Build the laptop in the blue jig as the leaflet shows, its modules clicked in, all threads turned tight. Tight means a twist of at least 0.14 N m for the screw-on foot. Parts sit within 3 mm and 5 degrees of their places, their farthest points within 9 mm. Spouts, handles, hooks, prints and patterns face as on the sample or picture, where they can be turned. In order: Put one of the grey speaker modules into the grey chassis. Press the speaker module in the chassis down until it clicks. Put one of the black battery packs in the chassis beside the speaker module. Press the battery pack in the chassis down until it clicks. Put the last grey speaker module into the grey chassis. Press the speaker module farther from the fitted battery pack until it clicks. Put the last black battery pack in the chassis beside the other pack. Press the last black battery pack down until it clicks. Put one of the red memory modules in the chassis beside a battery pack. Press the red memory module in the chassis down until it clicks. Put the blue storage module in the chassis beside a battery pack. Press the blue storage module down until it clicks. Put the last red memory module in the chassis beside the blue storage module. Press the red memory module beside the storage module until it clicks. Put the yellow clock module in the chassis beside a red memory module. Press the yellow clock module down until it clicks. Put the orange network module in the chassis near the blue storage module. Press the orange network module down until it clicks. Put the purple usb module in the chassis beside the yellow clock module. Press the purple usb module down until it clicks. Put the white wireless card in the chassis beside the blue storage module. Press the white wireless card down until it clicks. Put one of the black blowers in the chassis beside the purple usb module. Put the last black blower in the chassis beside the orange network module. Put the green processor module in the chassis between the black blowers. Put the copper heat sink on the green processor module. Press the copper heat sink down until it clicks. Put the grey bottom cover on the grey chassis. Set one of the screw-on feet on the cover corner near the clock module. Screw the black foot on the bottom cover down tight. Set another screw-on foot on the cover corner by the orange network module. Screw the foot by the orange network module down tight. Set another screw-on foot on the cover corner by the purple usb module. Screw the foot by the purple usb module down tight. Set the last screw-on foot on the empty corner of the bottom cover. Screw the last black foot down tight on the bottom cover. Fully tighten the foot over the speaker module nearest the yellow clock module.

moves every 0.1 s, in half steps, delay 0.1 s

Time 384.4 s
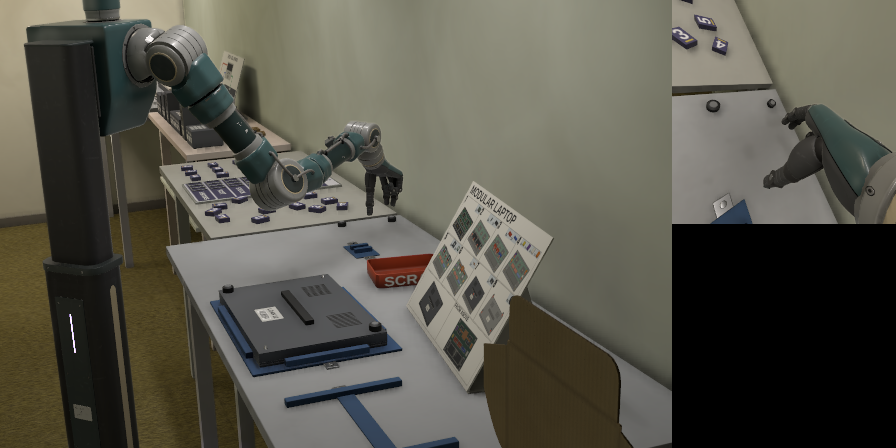C517 R520665829500600499553501585087t515495625i524598625m506598625r490541566l478539560e463626743

R500516602
R497528583500498500500
R497534552
R498532522501500498500
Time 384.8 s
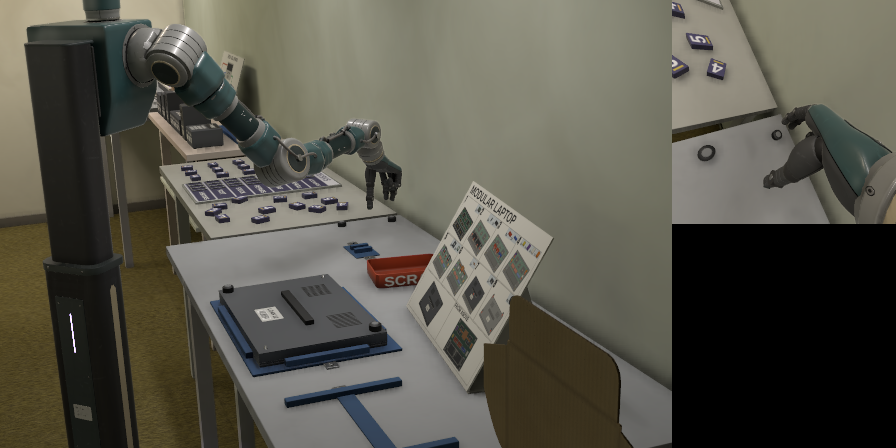C517 R521669848499600499553501585087t515495625i524598625m506598625r490541566l478539560e463619760

R497522503
hold
R497500497
hold
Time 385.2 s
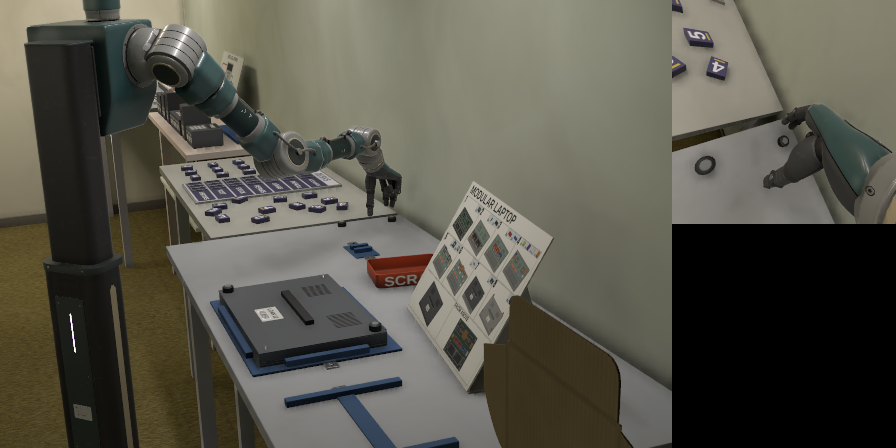C517 R521673850500600499553501585087t515495625i524598625m506598625r490541566l478539560e463618761

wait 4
R497496497
hold
R498498496
hold
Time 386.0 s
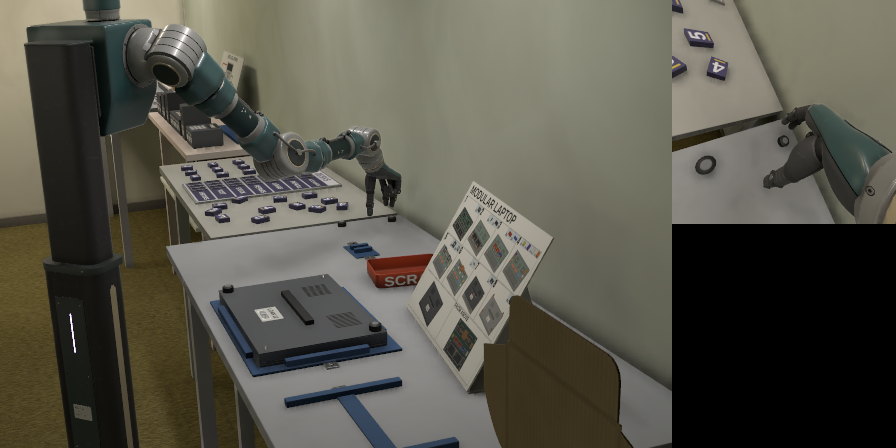C517 R521673850500600499553500585087t515495625i524598625m506598625r490541566l478539560e463619761

R497498497
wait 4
R503504493t500496499i500504500m500504500
R508512486
R514524483
